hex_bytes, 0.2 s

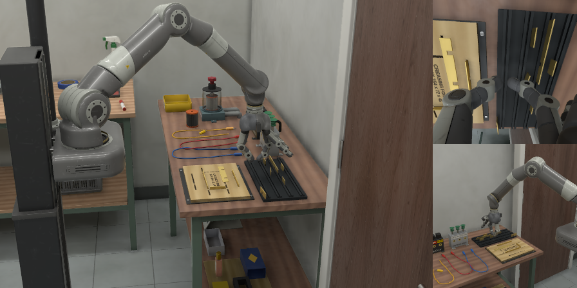R 148 846 1948, 4 100 1, 99 -4 15, 8, tips 0 -16 175, 30 123 158, 0 15 178, -30 122 159. Base. Camera 911, 0 38 93, 100 -1 0

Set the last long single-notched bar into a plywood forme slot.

8F79C581F800800800F19800800800800800800800800800800800800800800800
